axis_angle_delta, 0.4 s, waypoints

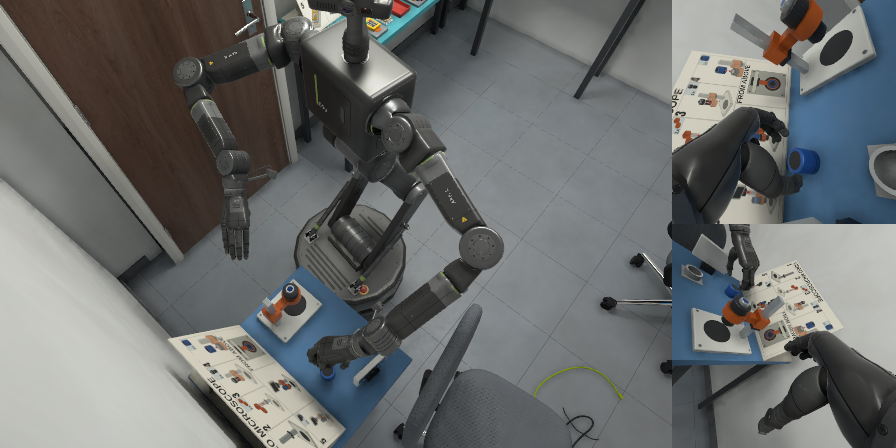R 450 66 988, 29 19 -94, 45 84 31, 96, tips 15 -12 123, 21 106 124, 4 106 125, -13 107 122, -28 104 102. L 455 467 892, 31 14 -94, -62 78 -9, 57, tips 15 -11 124, 23 -83 125, 6 -83 125, -10 -41 65, -21 -39 60. Base. Camera 590 708 2126, -29 -40 -87, -78 62 -2

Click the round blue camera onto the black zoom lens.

right position: 0.0 0.0 0.0; thumb: 0.0 0.0 0.0; ring: 0.0 0.0 0.0
left position: 1.0 0.4 -3.1; rotation: 0.28 -0.13 0.95 0.7; gripper: 5.7; thumb: 0.0 0.0 0.0; index: 0.0 0.1 0.0; middle: 0.0 0.1 0.0; ring: 0.0 0.0 0.0; little: 0.0 0.0 0.0
base: 0.0 0.0 0.0
